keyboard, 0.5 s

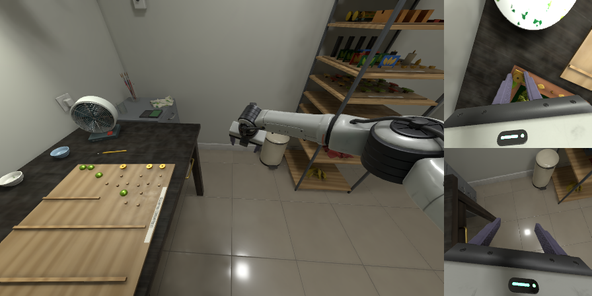R 104 440 525, 7 85 52, 93 14 -35, 96. L -818 466 -18, 0 100 0, 85 0 53, 32. Base. Camera 526, 0 65 76, 100 0 0

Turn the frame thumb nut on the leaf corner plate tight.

L> q6 x32
